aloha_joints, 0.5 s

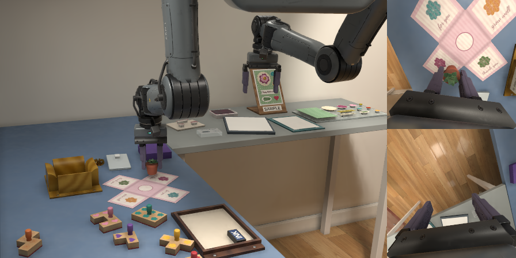R joints 23 -7 -21 81 8 -106 15, 531 -64 236, 0 0 -100, 0 100 0, 94. L joints -15 -5 13 97 1 -82 -15, 326 301 47, 0 -2 -100, 0 100 -2, 38. Torso joints 712. Base. Camera -984 275 561, 95 -7 -29, -7 -100 2
[-0.258, -0.088, 0.225, 1.696, 0.012, -1.430, -0.257, 0.40, 0.406, -0.126, -0.373, 1.419, 0.136, -1.844, 0.260, 1.00, 0.712, 0.000, 0.000, 0.000]

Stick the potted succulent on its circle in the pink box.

[-0.272, -0.057, 0.175, 1.713, 0.040, -1.434, -0.227, 0.38, 0.406, -0.126, -0.374, 1.419, 0.136, -1.844, 0.261, 1.00, 0.712, 0.000, 0.000, 0.000]
